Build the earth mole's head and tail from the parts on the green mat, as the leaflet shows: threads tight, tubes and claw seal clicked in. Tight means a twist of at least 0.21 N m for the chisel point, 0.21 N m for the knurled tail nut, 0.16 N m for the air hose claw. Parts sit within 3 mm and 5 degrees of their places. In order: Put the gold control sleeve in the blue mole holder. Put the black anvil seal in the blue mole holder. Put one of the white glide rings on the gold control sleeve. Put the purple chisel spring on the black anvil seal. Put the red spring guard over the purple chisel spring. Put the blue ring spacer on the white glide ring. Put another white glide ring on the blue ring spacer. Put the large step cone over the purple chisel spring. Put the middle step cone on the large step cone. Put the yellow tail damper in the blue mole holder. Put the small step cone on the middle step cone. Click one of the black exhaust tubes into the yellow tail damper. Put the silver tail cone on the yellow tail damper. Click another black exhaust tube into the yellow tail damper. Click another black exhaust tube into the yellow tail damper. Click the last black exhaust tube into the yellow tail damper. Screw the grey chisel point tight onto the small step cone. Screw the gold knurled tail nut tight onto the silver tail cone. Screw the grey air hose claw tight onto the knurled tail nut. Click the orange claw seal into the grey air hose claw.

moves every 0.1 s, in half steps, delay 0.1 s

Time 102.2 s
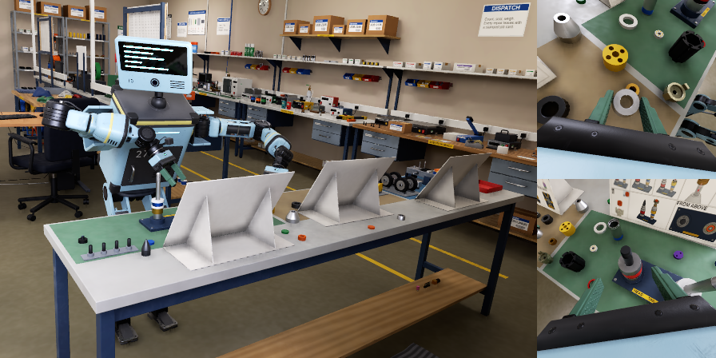C515 R419618664567574492488500401084e310561646 L507643730475573437407500537046e496587835

R452468517500450500500 L432468440
R452468517500450500500e438526507 L432470440
R451468518500450500500e446538505 L432468440
R448470518501448502500 L429468439e514482447
R445468520501446502500 L427468435
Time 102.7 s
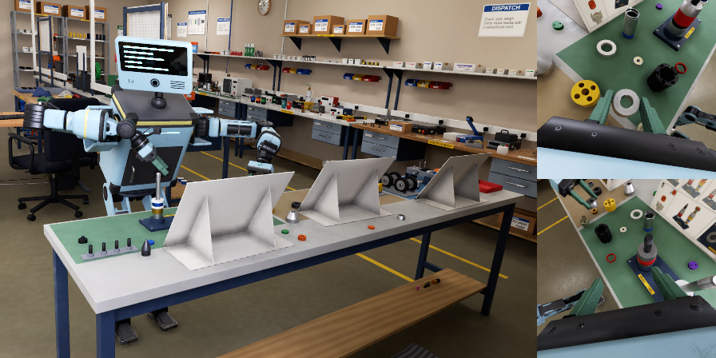C515 R407610669565574520530500405084e296565648 L490635715475573437407500537046e499585827

R442468519500446500500 L427468435
R442470519502446499500 L425468436
R451472516503454501500 L424466435500500500500e505472424
R463480512501466502500 L427466435
R479488507500478500500 L427466435
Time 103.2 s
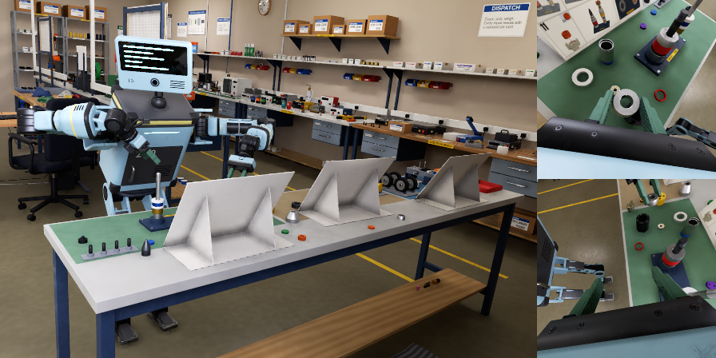C515 R392601674548573549572500430084e289570650 L468626695475573437407500537046e502578803

R492496502 L425468436
L427466435
R500500500 L424466435e480470411
L427466435e471466411
L428466437
